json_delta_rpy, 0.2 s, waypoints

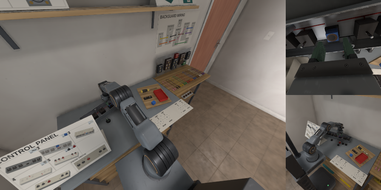R 662 64 83, 1 1 -100, 28 -96 0, 52. Base. Camera 8 122 750, 59 -39 -71, -54 -84 0

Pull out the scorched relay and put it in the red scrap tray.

{"arm": {"position": {"x": 5.8, "y": 1.6, "z": -16.6}, "rotation": {"roll": 0.0, "pitch": 0.0, "yaw": -0.3}}}
